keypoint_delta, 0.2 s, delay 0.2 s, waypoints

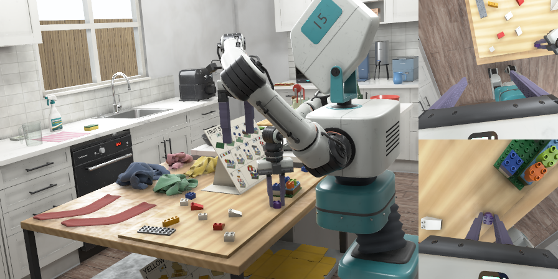R 204 627 1771, 1 100 0, 100 -1 5, 31. L 64 286 1426, 0 100 0, 53 0 85, 128. Base. Camera 657, -2 20 98, 100 8 0

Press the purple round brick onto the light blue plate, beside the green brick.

R501484499510499501487499501 L500499500 B500500500
